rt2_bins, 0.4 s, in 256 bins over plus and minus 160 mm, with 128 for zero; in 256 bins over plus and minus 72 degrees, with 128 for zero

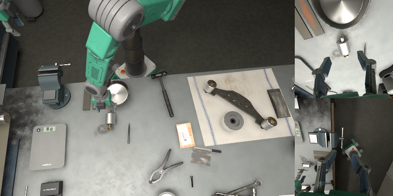R 504 -108 353, 0 -2 -100, -75 -66 1, 40. L 457 338 128, 13 13 -98, -73 68 0, 66. Base. Camera 500 662 1010, -24 -24 -94, -72 70 0

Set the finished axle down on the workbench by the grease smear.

0 128 128 128 128 128 128 168 126 126 147 128 128 128 110 128 128 128
